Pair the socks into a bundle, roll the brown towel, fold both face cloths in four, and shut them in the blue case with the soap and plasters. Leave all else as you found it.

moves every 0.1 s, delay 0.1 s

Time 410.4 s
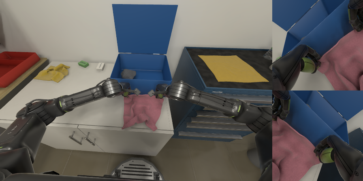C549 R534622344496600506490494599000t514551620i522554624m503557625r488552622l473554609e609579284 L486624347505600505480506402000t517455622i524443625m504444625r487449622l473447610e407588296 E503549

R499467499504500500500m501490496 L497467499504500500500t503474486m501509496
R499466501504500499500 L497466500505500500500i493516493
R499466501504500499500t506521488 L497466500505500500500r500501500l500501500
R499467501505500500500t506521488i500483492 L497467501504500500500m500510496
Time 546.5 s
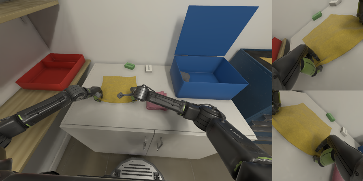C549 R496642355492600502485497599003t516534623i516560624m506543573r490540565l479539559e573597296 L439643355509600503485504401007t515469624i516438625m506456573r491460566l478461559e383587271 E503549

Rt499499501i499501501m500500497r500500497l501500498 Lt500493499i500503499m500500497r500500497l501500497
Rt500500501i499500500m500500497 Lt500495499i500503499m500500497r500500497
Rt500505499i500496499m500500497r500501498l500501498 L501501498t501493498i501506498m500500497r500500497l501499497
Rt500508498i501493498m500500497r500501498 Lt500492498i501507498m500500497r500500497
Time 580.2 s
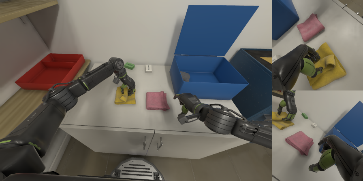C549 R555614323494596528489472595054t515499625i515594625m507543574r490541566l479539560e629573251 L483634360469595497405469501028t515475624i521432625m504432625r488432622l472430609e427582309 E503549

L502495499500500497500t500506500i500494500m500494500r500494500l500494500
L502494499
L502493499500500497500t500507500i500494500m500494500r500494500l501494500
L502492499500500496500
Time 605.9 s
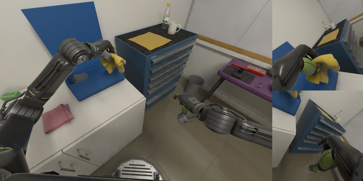C549 R555614323494596528489472595054t515499625i515594625m507543574r490541566l479539560e629573251 L468574373517588544474547416011t517464623i520438625m504437625r487442622l472441609e399583294 E503549

B537512500
B540513500
B535512500
B522508500
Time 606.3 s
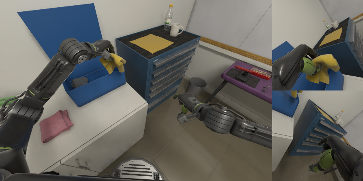C549 R555614323494596528489472595054t515499625i515594625m507543574r490541566l479539560e629574251 L467574373517588544474547416011t517464623i520438625m504437625r487442622l472441609e399583294 E503549

hold
hold
hold
hold
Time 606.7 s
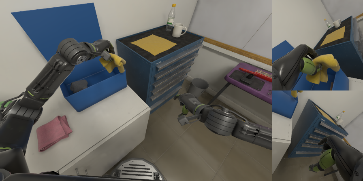C549 R555614322494596528489472595054t515499625i515594625m507543574r490541566l479539560e630573249 L468574371517588544474547416011t517464623i520438625m504437625r487442622l472441609e399583293 E503549

hold
hold
hold
hold
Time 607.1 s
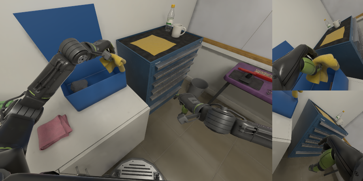C549 R555614323494596528489472595054t515499625i515594625m507543574r490541566l479539560e630573250 L468574373517588544474547416011t517464623i520438625m504438625r487442622l472441609e399583294 E503549

hold
hold
hold
hold
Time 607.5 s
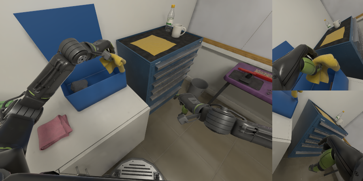C549 R555614323494596528489472595054t515499625i515594625m507543574r490541566l479539560e630573251 L468574372517588544474547416011t517464623i520438625m504437625r487442622l472441609e399583294 E503549

hold
hold
L497498502500498500500
L493499506500495500500
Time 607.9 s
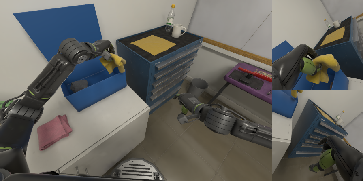C549 R555614323494596528489472595054t515499625i515594625m507543574r490541566l479539560e630573251 L468574372517588544474547416011t517464623i520438625m504438625r487442622l472441609e399583294 E503549

L489499510500492500500
L486499513500490500500
L484499515500488500500t500486495
L483499516500487500500
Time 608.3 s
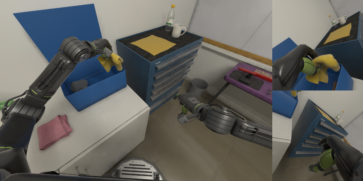C549 R555614323494596528489472595054t515499625i515594625m507543574r490541566l479539560e630573251 L463574377512588545483547413011t517464623i520438625m504437625r487442622l472441609e401583295 E503549

L482500516500487500500
L482500516500487500500i500510497
L482500515501487500500
L482500515500487501500
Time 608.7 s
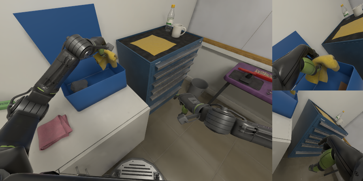C549 R555614323494596528489472595054t515499625i515594625m507543574r490541566l479539560e630573251 L456575385504589546500546411011t516464623i521438625m504437625r487442622l472441609e404583298 E503549

L482501515500487501500r501502500
L482501516500487500500
L481502516500486500500
L480504515499485500500
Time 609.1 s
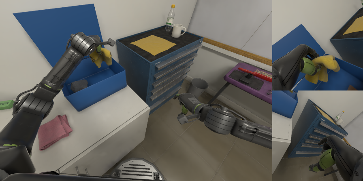C549 R555614323494596528489472595054t515499625i515594625m507543574r490541566l479539560e630573251 L447575392494589546517546413011t515464623i521439625m504437625r488442623l472441609e407582301 E503549

L478507515499485500500
L477510516499485499500
L477513515499485499500r500502499
L479515514498486499500
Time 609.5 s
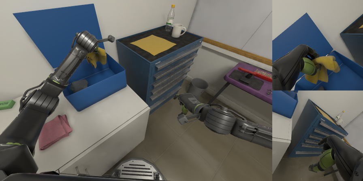C549 R555614323494596528489472595054t515499625i515594625m507543574r490541566l479539560e630573251 L438579399485590542536544418011t514464623i521439625m504437625r488442623l472441609e412581304 E503549

L481516512498488499500
L485517509498491499500
L488518507499494499500e504500502
L491520506498496499500e503500501
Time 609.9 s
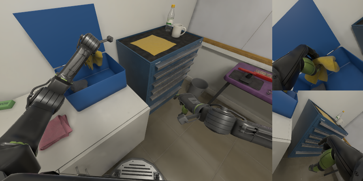C549 R555614323494596528489472595054t515499625i515594625m507543574r490541566l479539560e630573251 L429587404479591535551541424011t513464623i521439625m504437625r488442622l472441609e417580306 E503549

L492522505498497498500
L494525505497498498500
L494529504497498498500
L495531503497498497500m500505499
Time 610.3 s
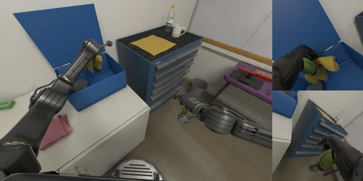C549 R555614323494596528489472595054t515499625i515594625m507543574r490541566l479539560e630573251 L426597407480593531556537426011t513464623i521439625m504437625r488442622l472441609e418582306 E503549

L496530502497499497500
L497526501498499498500l500501500
L499520500498499498500
L500514499
